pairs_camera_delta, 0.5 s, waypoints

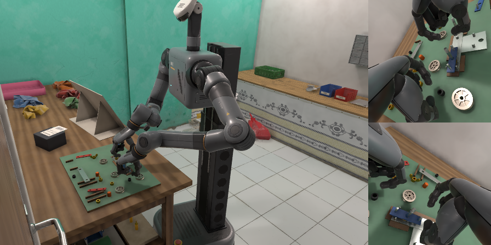R -285 155 1261, -1 93 37, -92 14 -37, 13, tips 17 25 108, 26 67 109, 6 43 71, -13 40 63. L -238 228 1164, -3 91 40, 96 13 -23, 10, tips 17 -28 107, 26 -66 109, 6 -43 75, -13 -41 67. Base. Camera 1511, 3 -92 -40

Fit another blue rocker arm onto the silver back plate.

R: position x=-41 y=-42 z=+101 rotation rx=+1.2 ry=+5.4 rz=+3.1 grip=-1 thumb thumb_x=+0 thumb_y=+1 thumb_z=+0 index index_x=+0 index_y=+0 index_z=+0 middle middle_x=+0 middle_y=+0 middle_z=+2 ring ring_x=+0 ring_y=+0 ring_z=+1 | L: position x=-6 y=+9 z=+12 rotation rx=-0.4 ry=-5.1 rz=-2.1 grip=+1 thumb thumb_x=+0 thumb_y=+0 thumb_z=+0 index index_x=+0 index_y=+0 index_z=+0 middle middle_x=+0 middle_y=+0 middle_z=+0 ring ring_x=+0 ring_y=+0 ring_z=+0 | base forward=+0 left=+0 turn_left=-0.1
